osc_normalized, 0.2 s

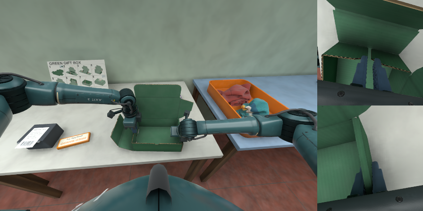R 453 -113 34, 48 -1 -88, -1 -100 0, 9. L 450 126 79, 1 0 -100, 100 -1 1, 12. Base. Head 0 41. Camera 111 0 542, 75 0 -66, 0 -100 0

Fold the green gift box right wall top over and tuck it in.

[0.000, 0.016, -0.072, -0.029, 0.000, -0.017, 0.85, 0.000, 0.000, 0.000, 0.000, 0.000, 0.000, 0.76, 0.000, -0.002, -0.002, 0.000, 0.000]
